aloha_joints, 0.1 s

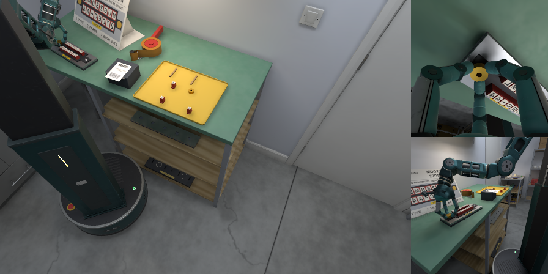R joints 11 23 75 34 -77 121, 551 -29 942, -1 0 -100, -68 -73 1, 21, tips 0 -19 151, 16 9 151, -17 10 151. Torso joints 836. Base. Camera -836 -336 1836, 52 -22 -82, -33 -94 5
[0.189, 0.407, 1.307, 0.590, -1.345, 2.110, 0.15, 0.000, -0.019, 0.151, 0.016, 0.009, 0.151, -0.017, 0.010, 0.151, 0.836, 0.000, 0.000, 0.000]

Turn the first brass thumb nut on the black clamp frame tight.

[0.129, 0.335, 1.426, 0.326, -1.145, 2.635, 0.05, 0.000, -0.007, 0.145, 0.000, 0.000, 0.142, 0.000, 0.000, 0.141, 0.836, 0.000, 0.000, 0.000]
